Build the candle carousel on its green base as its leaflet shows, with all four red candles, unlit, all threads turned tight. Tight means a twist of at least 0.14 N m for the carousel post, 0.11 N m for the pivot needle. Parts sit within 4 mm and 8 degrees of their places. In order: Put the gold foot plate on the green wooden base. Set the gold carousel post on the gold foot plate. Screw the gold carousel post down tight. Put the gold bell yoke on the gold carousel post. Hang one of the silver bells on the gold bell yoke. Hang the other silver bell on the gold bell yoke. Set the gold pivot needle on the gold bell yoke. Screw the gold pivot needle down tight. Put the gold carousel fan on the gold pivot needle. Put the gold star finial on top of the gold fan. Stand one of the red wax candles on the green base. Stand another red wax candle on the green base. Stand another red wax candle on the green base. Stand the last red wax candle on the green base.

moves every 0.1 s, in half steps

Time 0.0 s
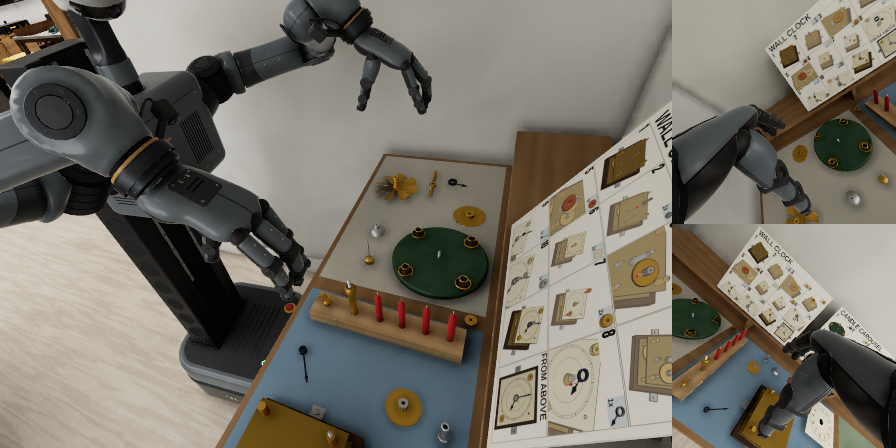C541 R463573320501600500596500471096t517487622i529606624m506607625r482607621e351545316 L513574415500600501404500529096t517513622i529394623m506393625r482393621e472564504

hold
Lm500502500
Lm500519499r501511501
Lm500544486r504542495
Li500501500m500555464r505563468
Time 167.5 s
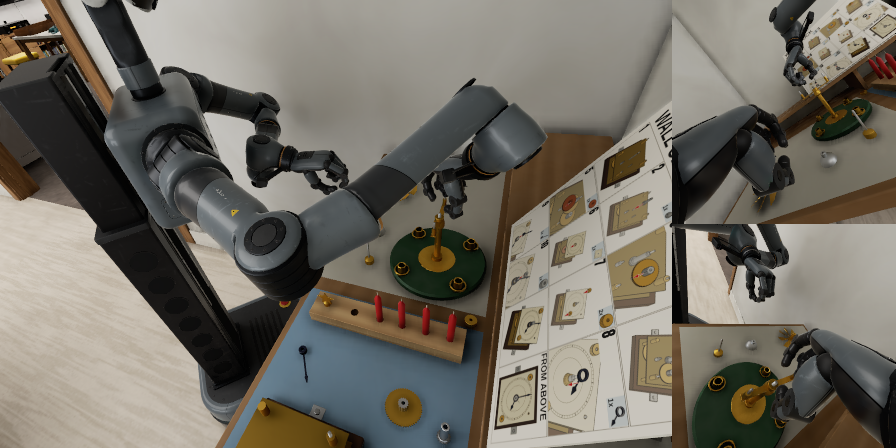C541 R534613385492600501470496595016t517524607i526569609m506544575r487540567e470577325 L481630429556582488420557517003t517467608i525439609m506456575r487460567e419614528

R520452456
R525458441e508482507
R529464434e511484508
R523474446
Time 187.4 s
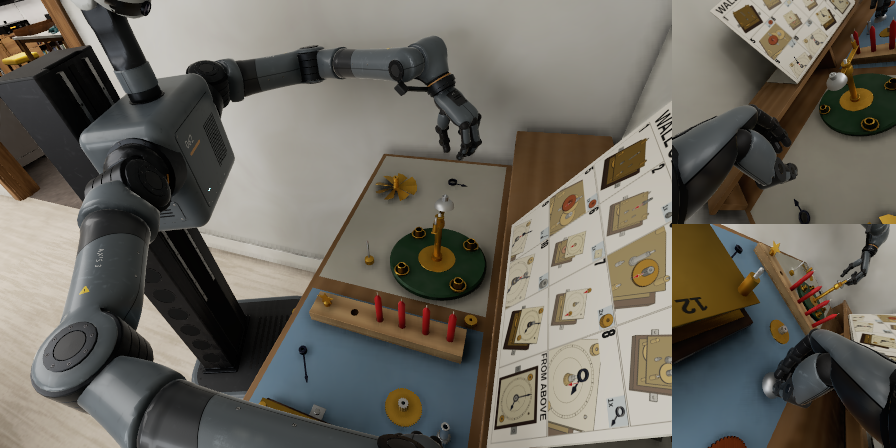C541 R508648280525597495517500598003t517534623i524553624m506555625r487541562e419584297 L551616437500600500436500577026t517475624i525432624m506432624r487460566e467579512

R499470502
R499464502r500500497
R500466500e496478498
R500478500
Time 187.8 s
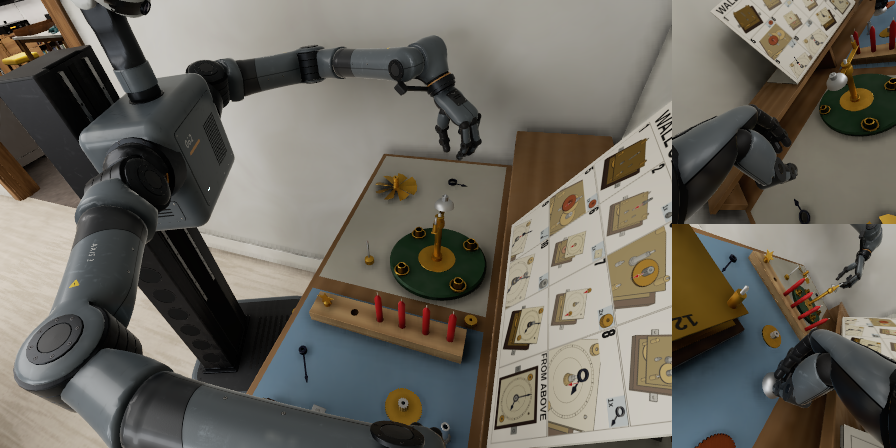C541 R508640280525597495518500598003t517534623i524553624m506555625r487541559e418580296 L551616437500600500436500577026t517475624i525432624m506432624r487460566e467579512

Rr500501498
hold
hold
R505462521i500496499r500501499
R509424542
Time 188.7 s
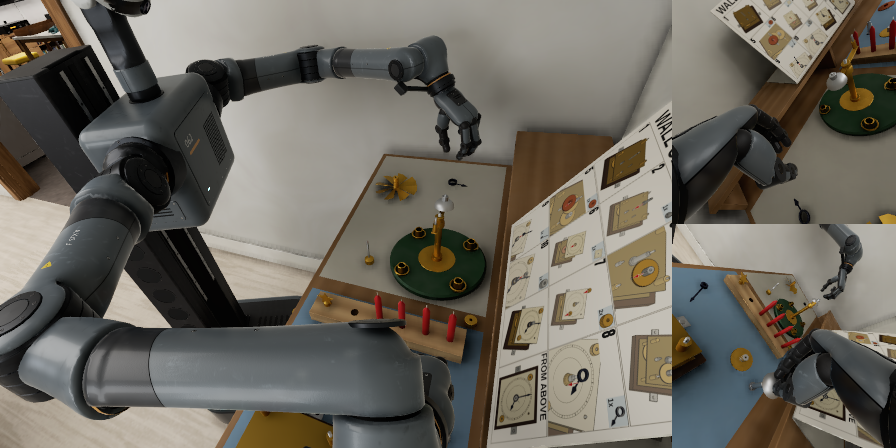C541 R510617293525597496518500598003t517534623i524553625m506555625r486542557e414569296 L551616437500600500436500577026t517475624i525432624m506432624r487460566e467579512

R512412550e503470504
R511412551e507474504
R511416554503500499500e507484504
R511428559504500502500e516490504
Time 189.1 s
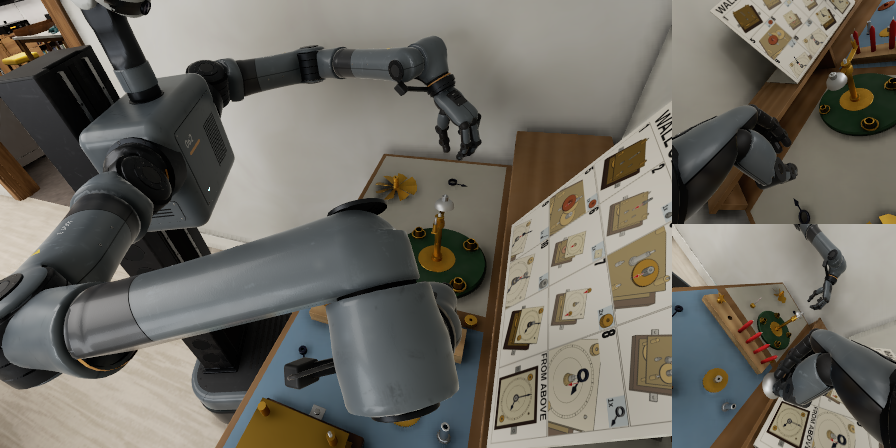C541 R513598305524597497518499598003t517534623i524553625m506555625r486542557e415564296 L551616437500600500436500577026t517475624i525432624m506432624r487460566e467579512

R514448569e519498503
R519470581502500501500e519506503
R520486593
R521496598503500499500
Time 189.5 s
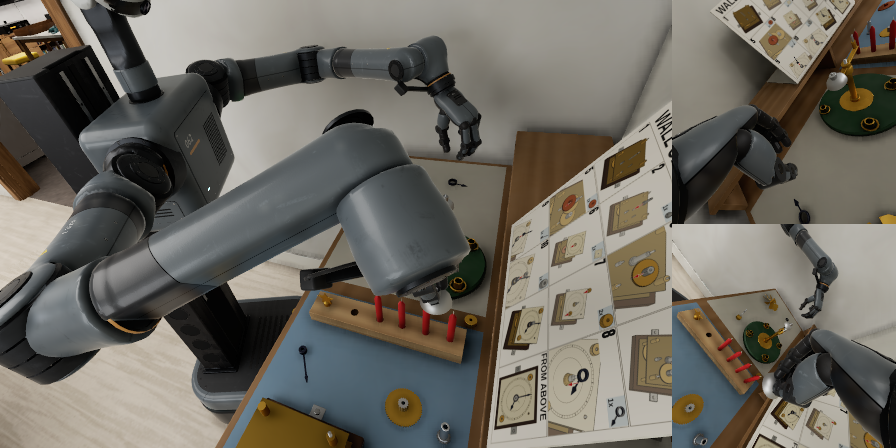C541 R516590322523597498518498598003t517534623i524553625m506555625r486542557e420565297 L551616437500600500436500577026t517475624i525432624m506432624r487460566e467579512

R521500600503500499500
R521502600
R521506600502500501500
R520512597
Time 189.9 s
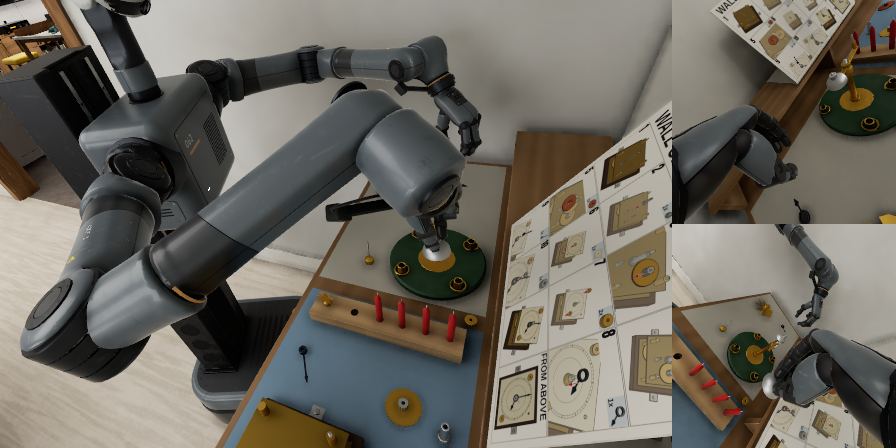C541 R521591344522598499518497598003t517534623i524553625m506555625r486542557e428570299 L551616437500600500436500577026t517475624i525432624m506432624r487460566e467579512

R520520597503500499500e541516516
R521528596
R519530595503500499500
R517532589
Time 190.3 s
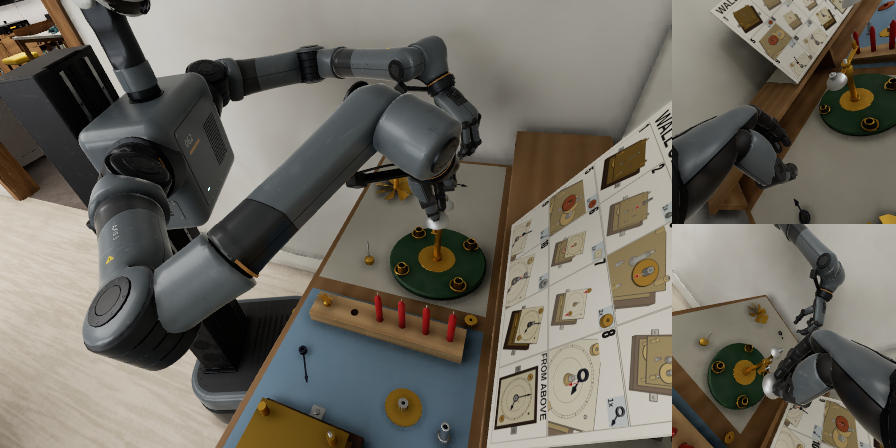C541 R526597366522598500518496598003t517534623i524553625m506555625r486542557e438575304 L551616437500600500436500577026t517475624i525432624m506432624r487460566e467579512

R513536564503500499500
R506538535
R502524513t500510497
R499508502
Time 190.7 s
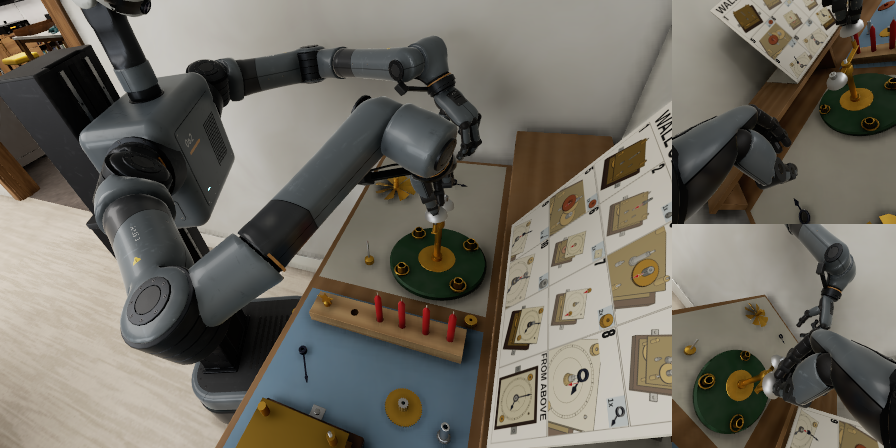C541 R528603375521598501518495598003t517534623i524553625m506555625r486542557e442579307 L551616437500600500436500577026t517475624i525432624m506432624r487460566e467579512

hold
hold
R500500500
hold
hold
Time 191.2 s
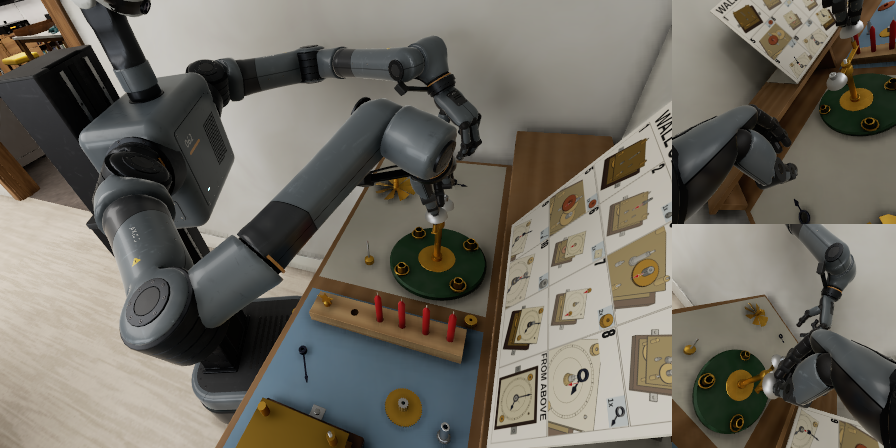C541 R528604375522598501518495598003t517534623i524553625m506555625r486542557e442579306 L551616437500600500436500577026t517475624i525432624m506432624r487460566e467579512

R502506505490500506500
R503512511481502510500
R502516508485502507500
R501518503
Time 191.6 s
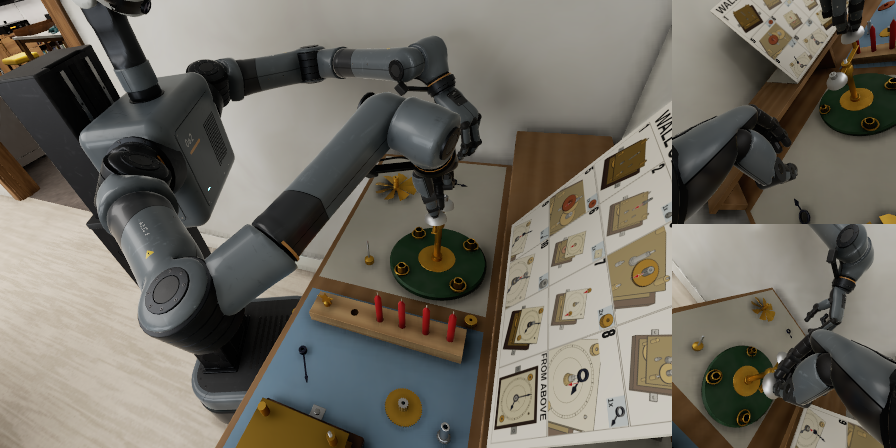C541 R528607377517598492519505598003t517534623i524553625m506555625r486542557e446578309 L551616437500600500436500577026t517475624i525432624m506432624r487460566e467579512

R499516497
R497514496 L498498499
R499512497
R500508500
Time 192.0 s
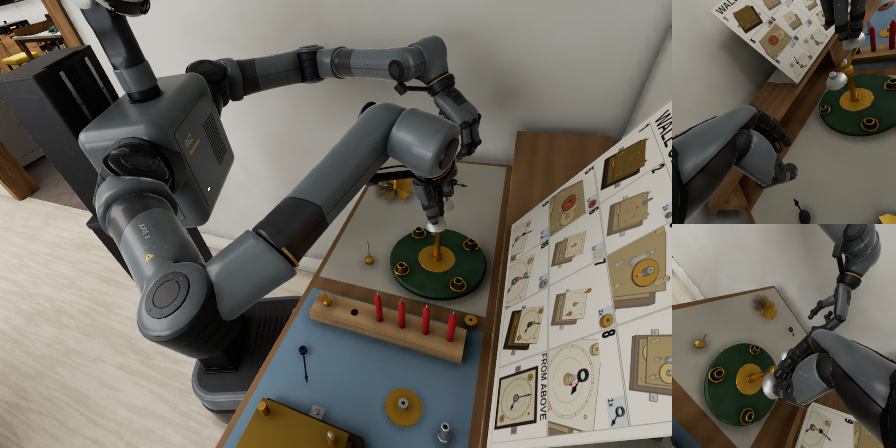C541 R528610376517598492519505598003t517534623i524553625m506555625r486542557e445579309 L551616437500600500436500577026t517475624i525432624m506432624r487460566e467579512

R500504500
hold
hold
hold
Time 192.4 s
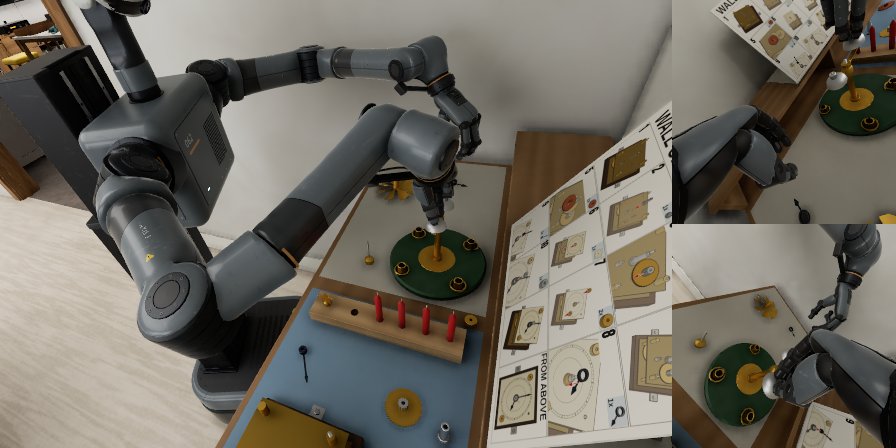C541 R528610376517598492519505598003t517534623i524553625m506555625r486542557e445580309 L551616437500600500436500577026t517475624i525432624m506432624r487460566e467579512

R500508500
R498514499
R497514496505500498500
R497510494512500500500
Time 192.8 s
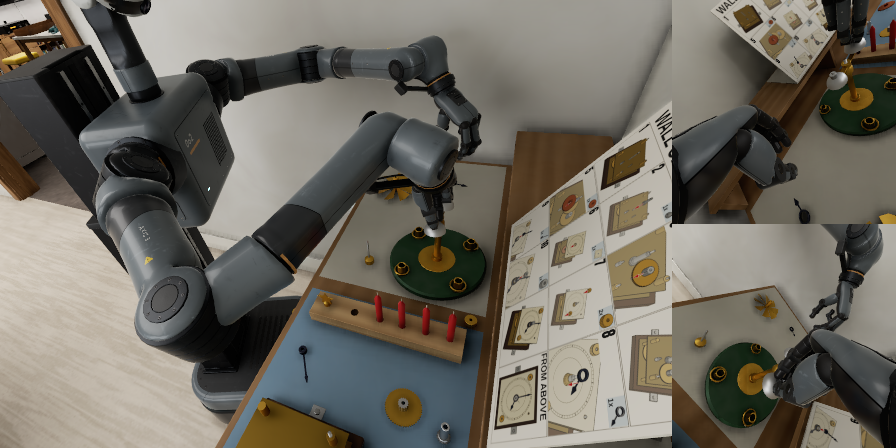C541 R528613375517598495519502598003t517534623i524553625m506555625r486542557e444581308 L551616437500600500436500577026t517475624i525432624m506432624r487460566e467579512

R497508494514500499500
R497508494517500498500
hold
R498502499
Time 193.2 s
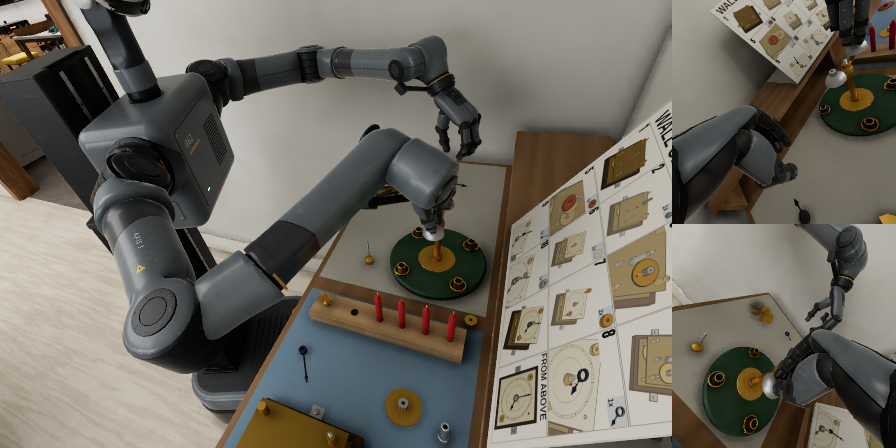C541 R527614375518598504519493598003t517534623i524553625m506555625r486542557e441583306 L551616437500600500436500577026t517475624i525432624m506432624r487460566e467579512

hold
hold
Rt500507498i500498499m500495498 L467498473500506500500t500503500i500497500m500497500
Rt500502499i500499499m500498499 L434496446500510500500i500496500
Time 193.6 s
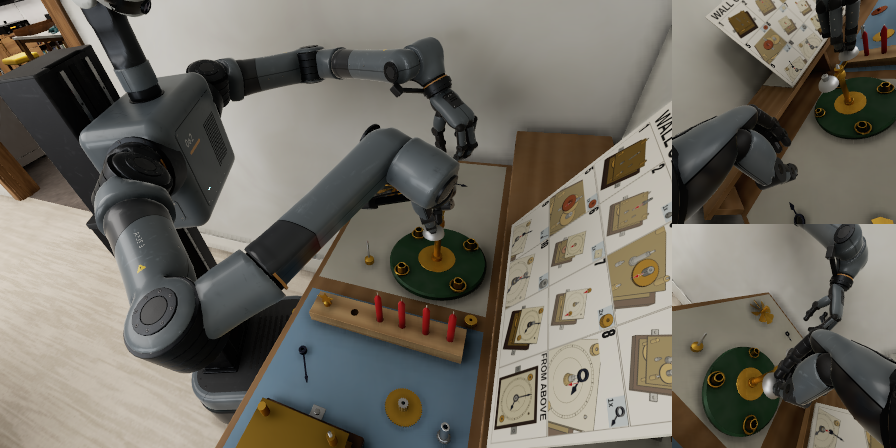C541 R527614375518598503519493598004t517534623i524553625m506555625r486542557e441583306 L546616433500600500438500579029t517476624i526431624m506431624r487460566e467579512

Rt500499500i500501500m500501500 L422496439500512500500
R500496500t500499500i500501500 L422498439500514500500m500499500
R500492500t500499500i500502500m500502500 L426506439500514500500
R500488500t500498500i500503500m500502500 L424512438500514500500e502504496
